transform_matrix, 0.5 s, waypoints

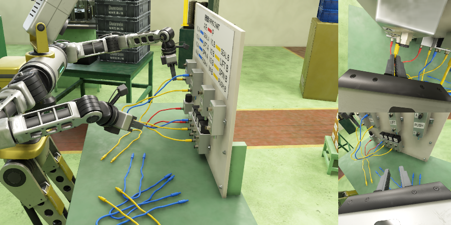R 389 -318 282, 59 63 -51, 73 -69 0, 26. L 578 284 244, 21 1 -98, 1 -100 -1, 5. Base. Camera 383 -1331 758, 10 91 -39, 99 -9 3
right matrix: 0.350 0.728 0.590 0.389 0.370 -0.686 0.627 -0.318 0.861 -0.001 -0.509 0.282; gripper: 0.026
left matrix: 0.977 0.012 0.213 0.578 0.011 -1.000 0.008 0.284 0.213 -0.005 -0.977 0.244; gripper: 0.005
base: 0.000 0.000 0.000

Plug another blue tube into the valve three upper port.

right matrix: 0.337 0.857 0.390 0.420 0.567 -0.515 0.643 -0.250 0.752 0.005 -0.660 0.249
left matrix: 0.977 0.011 0.212 0.578 0.010 -1.000 0.007 0.283 0.212 -0.005 -0.977 0.247; gripper: 0.026
